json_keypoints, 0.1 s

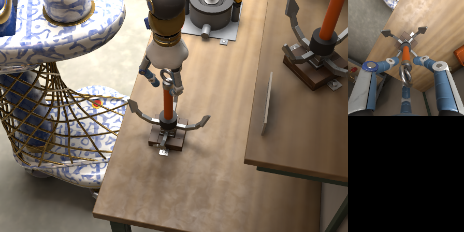R 309 -458 221, 0 1 -100, 98 -19 0, 37, tips 0 -26 146, 23 13 146, -23 14 146. Base. Camera 223 -1198 1127, 8 58 -81, 99 -13 0
{"arm": {"points": [308.7, -458.4, 341.4, 281.0, -452.5, 221.4, 336.7, -463.1, 221.4], "thumb": [0.0, -26.0, 146.2], "index": [22.8, 13.4, 146.3], "middle": [-22.8, 13.6, 146.2]}, "base": [0.0, 0.0, 0.000]}

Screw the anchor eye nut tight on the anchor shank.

{"arm": {"points": [309.7, -458.8, 341.1, 282.2, -466.5, 221.1, 336.8, -449.8, 221.1], "thumb": [0.0, -25.7, 146.2], "index": [22.7, 13.3, 146.3], "middle": [-22.9, 13.7, 146.2]}, "base": [0.0, -0.1, 0.000]}
